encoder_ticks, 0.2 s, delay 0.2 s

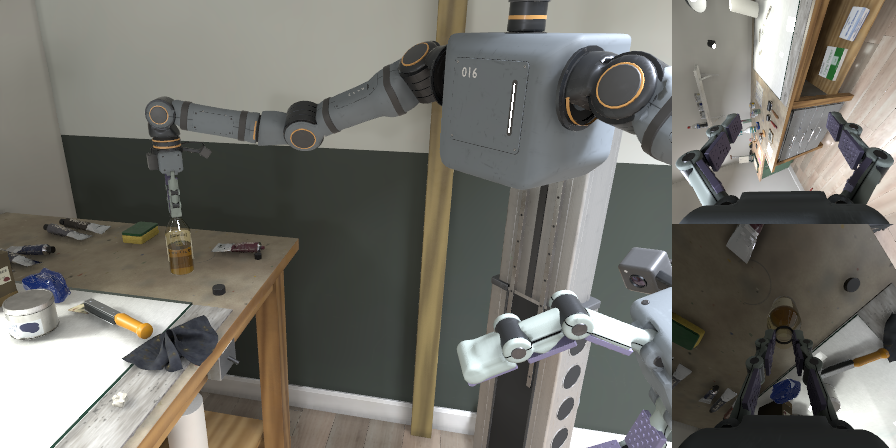R joints 47 44 45 29 -100 -24, 521 -598 1073, 0 0 -100, 11 99 0, 23. L joints 18 69 79 114 -63 44, 599 456 1255, 69 -54 -48, -47 17 -87, 106. Torso joints 873. Camera 812 612 1484, -49 -79 -36, -85 53 0
2580,2554,2566,2381,910,1778,23,2248,2835,2948,3341,1334,2549,106,873

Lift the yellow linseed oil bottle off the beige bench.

2641,2523,2607,2336,829,1799,0,2301,2670,2987,3222,1289,2694,106,873
